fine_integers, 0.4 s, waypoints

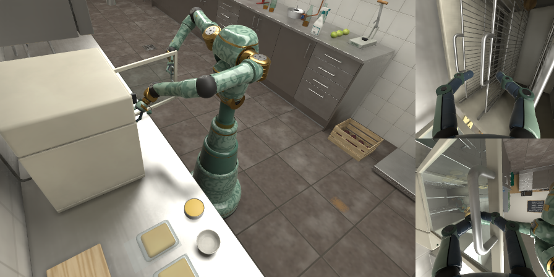R 213 -277 168, 40 86 -33, -91 42 0, 0, tips 0 -7 93, 0 -1 92. L 558 -1 168, 78 11 -61, 62 0 79, 28, tips 0 20 97, 0 -20 97. Camera 753 797 844, -45 -56 -70, -83 55 9
21290,-27735,16813,-10661,16722,7593,0,0,-729,9338,0,-85,9199,55844,-123,16833,16644,17531,9312,2840,0,1968,9664,0,-1961,9676

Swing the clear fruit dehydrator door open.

19418,-31241,17126,-10632,16802,7479,4059,0,-2612,9648,0,2438,9704,58613,167,14531,16594,17549,9236,1367,0,1071,9665,0,-1224,9675
